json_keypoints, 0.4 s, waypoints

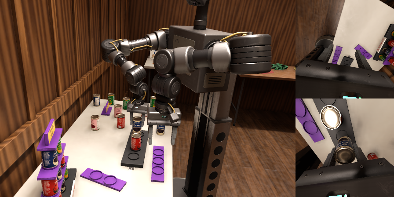R 337 -51 127, 0 -1 -100, 86 -50 0, 51. L 400 401 297, 0 0 -100, 95 -30 0, 69. Base. Camera 725 1064 750, -34 -86 -37, -94 35 6
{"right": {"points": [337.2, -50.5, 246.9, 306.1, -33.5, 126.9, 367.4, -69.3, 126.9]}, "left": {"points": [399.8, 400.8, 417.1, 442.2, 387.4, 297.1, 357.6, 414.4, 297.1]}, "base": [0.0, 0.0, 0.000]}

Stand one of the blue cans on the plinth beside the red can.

{"right": {"points": [335.2, -36.9, 211.1, 308.8, -21.9, 91.1, 361.6, -52.6, 91.1]}, "left": {"points": [399.7, 400.1, 417.4, 442.1, 386.6, 297.4, 357.5, 413.6, 297.3]}, "base": [-0.1, 0.0, 0.001]}
